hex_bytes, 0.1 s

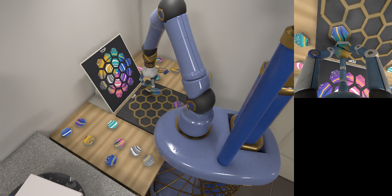R 9 812 842, 1 100 -1, -67 0 -74, 34, tips 0 -24 146, 23 13 147, -22 12 147. Base. Camera 892, -1 74 67, 100 1 0

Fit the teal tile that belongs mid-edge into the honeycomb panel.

7D78DA8177F47FF772DC9800800800800800800800800800800800800
